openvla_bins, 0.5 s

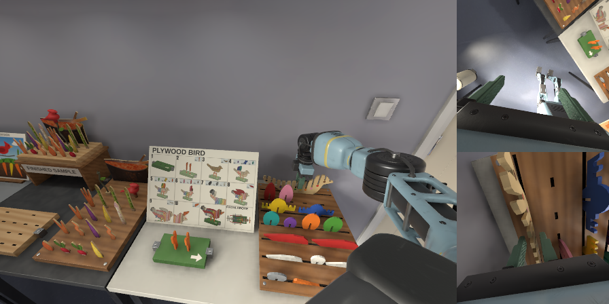R 312 139 802, 0 85 53, -12 53 -84, 28. L -401 112 84, 0 85 53, 88 -25 40, 110. Base. Head -28 32. Camera 599, 0 -85 -53

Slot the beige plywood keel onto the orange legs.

128 128 128 128 128 128 0 128 128 128 128 128 128 255 128 128 128 128 128
